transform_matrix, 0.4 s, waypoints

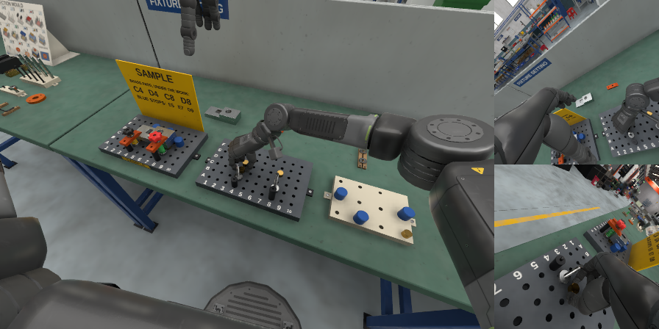R 458 116 40, 0 0 -100, -17 98 0, 7, tips 16 31 124, 15 62 125, 6 45 63, -10 43 56, -22 42 51. L 429 167 429, 0 0 -100, -100 0 0, 96, tips 15 12 123, 21 -106 124, 4 -106 125, -13 -107 122, -28 -104 102. Base. Head 12 50. Camera 74 17 545, 62 13 -77, 20 -98 0
right matrix: -0.985 -0.173 0.002 0.458 -0.173 0.985 0.002 0.116 -0.002 0.002 -1.000 0.040; gripper: 0.007; thumb: 0.016 0.031 0.124; index: 0.015 0.062 0.125; middle: 0.006 0.045 0.063; ring: -0.010 0.043 0.056; little: -0.022 0.042 0.051
left matrix: 0.001 -1.000 -0.003 0.429 -1.000 -0.001 0.000 0.167 0.000 0.003 -1.000 0.429; gripper: 0.096; thumb: 0.015 0.012 0.123; index: 0.021 -0.106 0.124; middle: 0.004 -0.106 0.125; ring: -0.013 -0.107 0.122; little: -0.028 -0.104 0.102
base: 0.000 0.000 0.000
head: 0.205 0.870

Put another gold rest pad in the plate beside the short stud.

right matrix: -0.985 -0.173 0.002 0.458 -0.173 0.985 0.001 0.115 -0.002 0.001 -1.000 0.055; gripper: 0.012; thumb: 0.016 0.027 0.124; index: 0.014 0.066 0.125; ring: -0.010 0.042 0.056
left matrix: 0.001 -1.000 -0.003 0.429 -1.000 -0.001 0.002 0.167 -0.002 0.003 -1.000 0.429
base: 0.000 0.000 -0.001
head: 0.203 0.869
